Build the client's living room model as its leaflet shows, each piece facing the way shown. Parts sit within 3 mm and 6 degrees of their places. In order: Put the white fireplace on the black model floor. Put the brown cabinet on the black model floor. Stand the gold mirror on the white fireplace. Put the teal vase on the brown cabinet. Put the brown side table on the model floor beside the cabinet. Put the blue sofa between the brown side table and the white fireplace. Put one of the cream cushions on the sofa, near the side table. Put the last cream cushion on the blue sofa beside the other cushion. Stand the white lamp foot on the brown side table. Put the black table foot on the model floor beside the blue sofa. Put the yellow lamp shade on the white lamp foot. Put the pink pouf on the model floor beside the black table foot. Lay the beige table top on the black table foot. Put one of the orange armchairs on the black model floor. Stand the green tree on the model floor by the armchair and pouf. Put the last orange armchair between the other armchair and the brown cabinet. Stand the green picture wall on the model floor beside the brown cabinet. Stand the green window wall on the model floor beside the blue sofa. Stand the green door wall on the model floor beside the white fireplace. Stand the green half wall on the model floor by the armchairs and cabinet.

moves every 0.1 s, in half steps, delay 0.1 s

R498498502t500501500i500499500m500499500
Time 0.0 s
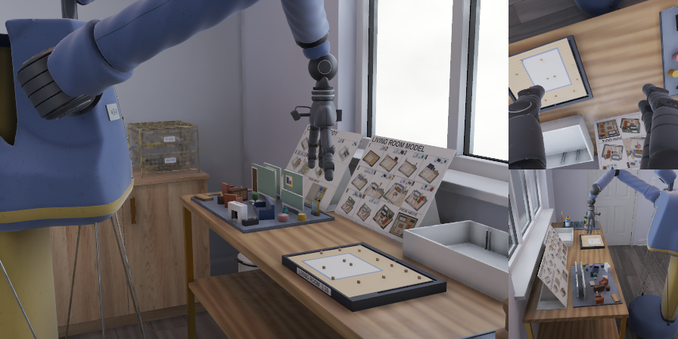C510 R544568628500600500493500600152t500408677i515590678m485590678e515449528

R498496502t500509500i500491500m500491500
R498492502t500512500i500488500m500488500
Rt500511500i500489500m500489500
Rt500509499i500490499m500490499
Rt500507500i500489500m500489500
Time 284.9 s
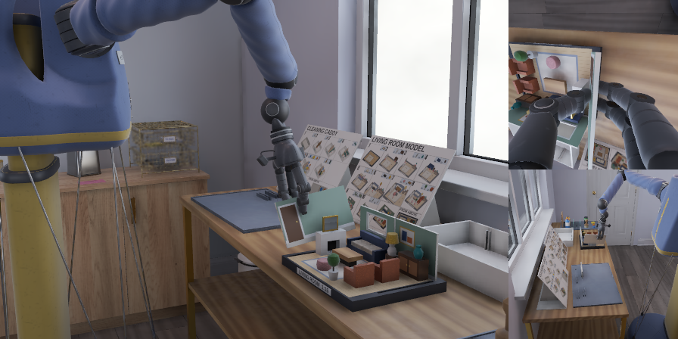C510 R528594617523595478464529588000t500488676i515510678m485511678e490455546

hold
hold
hold
hold
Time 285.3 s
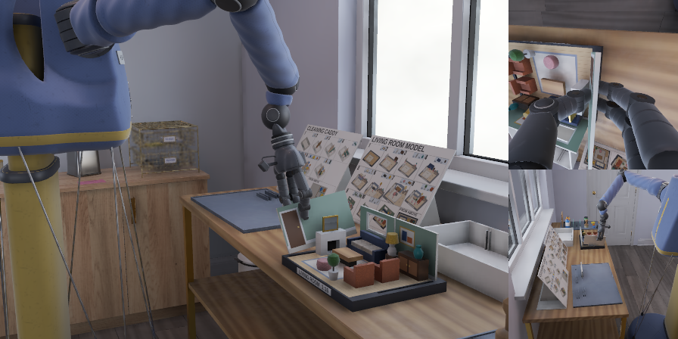C510 R529596616524595479463529588000t500488676i515510678m485511678e489459545

hold
R498498504
hold
R498496504
hold
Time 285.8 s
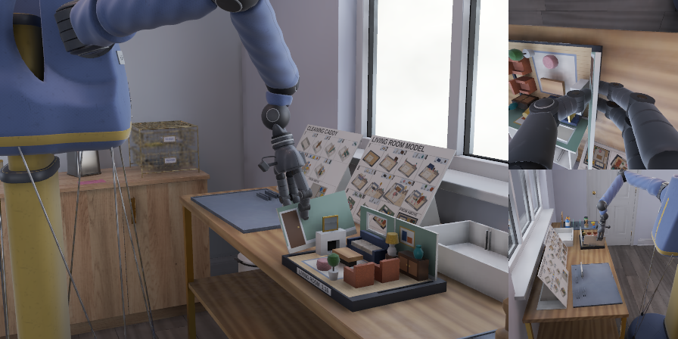C510 R529597617524595479463529588000t500488676i515510678m485511678e490459546

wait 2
R502500500
R508504500502500500500
R506504500
R502502500
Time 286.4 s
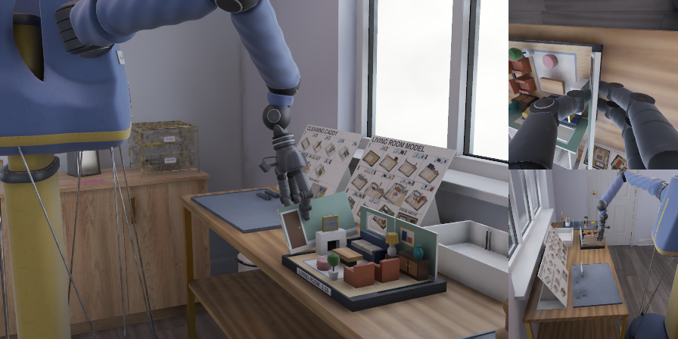C510 R530597617524595479463529588000t500488676i515510678m485511678e490459545

R498500504
R496498506
R496498506
R496498508
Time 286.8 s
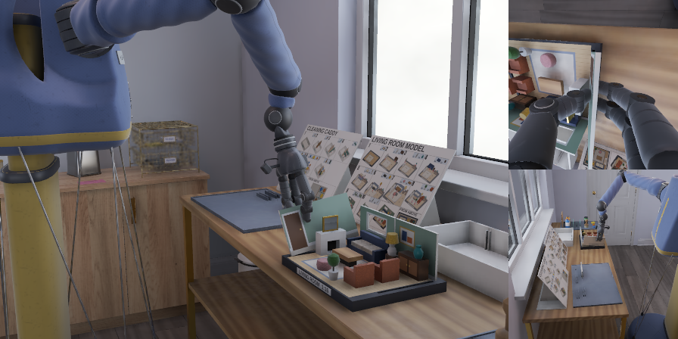C510 R530598617524595480463528588000t500488676i515510678m485511678e490460546

R493500512
R491500512
R496498504506500502500
R502494492512500507500e454522448
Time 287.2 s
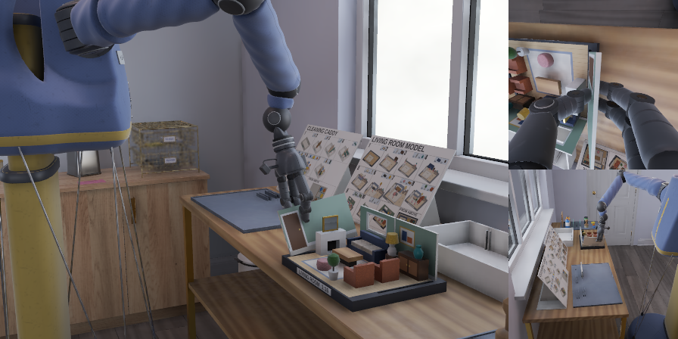C510 R529599619524595480463529588000t500488676i515510678m485511678e491460547

R507492480520500511500e429534425
R509492474523500513500e417534418
R513494475525498515500e425534431
R517498477523498515500e444534452
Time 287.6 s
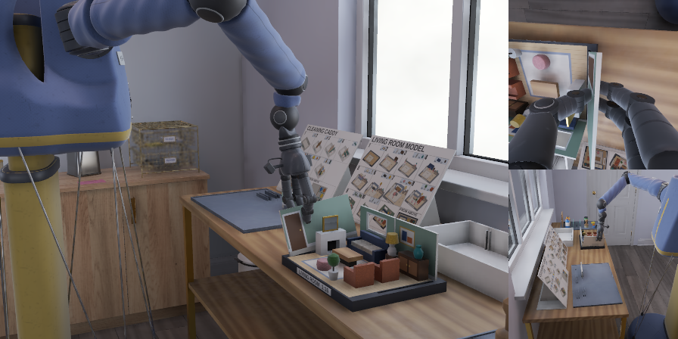C510 R531598616517598491461515591000t500488676i515510678m485511678e479465535

R515502483517498515500e467524473
R511502488511500513500
R506498496506500506500
hold
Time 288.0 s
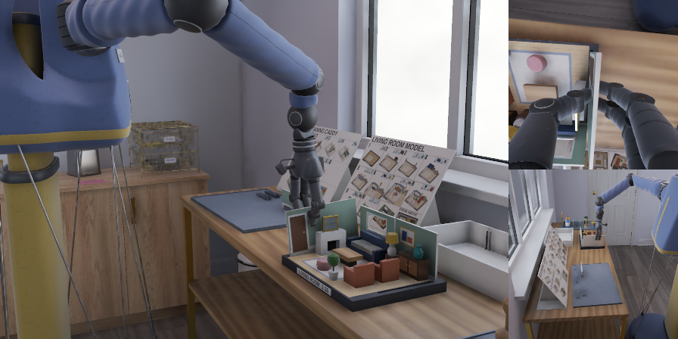C510 R534599612506600504459499591000t500488676i515510678m485511678e472469528

hold
hold
hold
hold
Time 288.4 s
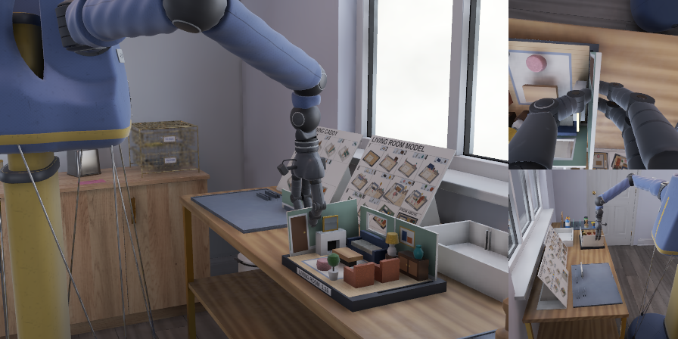C510 R534599611505600505459498591000t500488676i515510678m485511678e471469528

R494498496502500500500
R490500492502500502500
R494500494502500504500
R500500500502500504500
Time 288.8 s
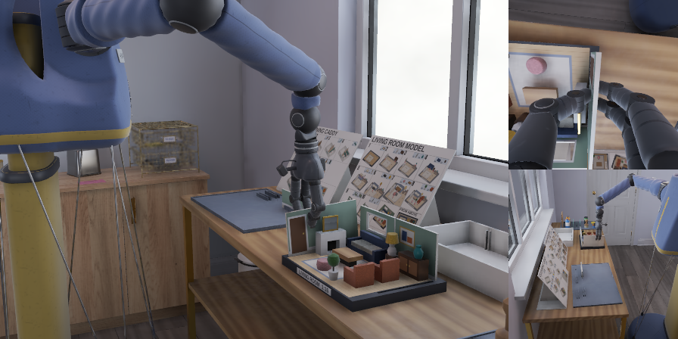C510 R533599610504600506459496591000t500488676i515510678m485511678e470470527

R502502502500500504500
R504502502500500504500
R504502502498500504500
R504504502498500504500
